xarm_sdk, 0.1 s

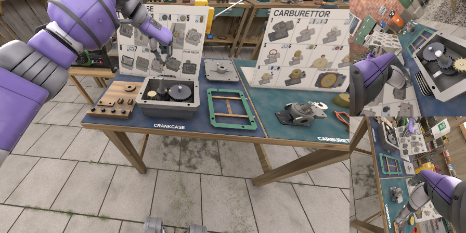R 348 -386 242, 27 -32 -91, 76 64 0, 96, tips 15 -12 123, 21 106 124, 4 106 125, -13 107 122. L 639 113 132, 20 0 -98, -4 100 -1, 0, tips 15 -38 124, 16 -57 126, 6 -44 68, -10 -39 61. Base. Camera 186 10 352, 63 8 -77, 13 -99 0
right.set_servo_cartesian([347.9, -385.6, 241.7, -180.0, 25.0, 130.2])
right.set_gripper_position(850)
right.move_thumb(15.0, -12.1, 123.1)
right.move_index(21.1, 105.7, 124.2)
right.move_middle(4.0, 106.3, 125.3)
right.move_ring(-12.5, 106.7, 121.6)
left.set_servo_cartesian([639.0, 113.4, 132.1, -179.3, 11.5, -177.3])
left.set_gripper_position(0)
left.move_thumb(15.3, -37.6, 124.3)
left.move_index(16.0, -56.9, 125.8)
left.move_middle(6.1, -43.7, 68.1)
left.move_ring(-10.2, -39.3, 60.8)
base.move(0.0, 0.0, 0.0)

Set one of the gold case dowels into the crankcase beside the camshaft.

right.set_servo_cartesian([348.0, -385.6, 242.1, -180.1, 25.0, 130.2])
right.move_thumb(14.9, -12.0, 123.1)
left.set_servo_cartesian([641.6, 48.1, 132.1, -179.1, 11.8, -177.3])
left.move_thumb(16.0, -42.7, 122.6)
left.move_index(16.6, -52.4, 124.6)
left.move_middle(6.0, -43.6, 67.9)
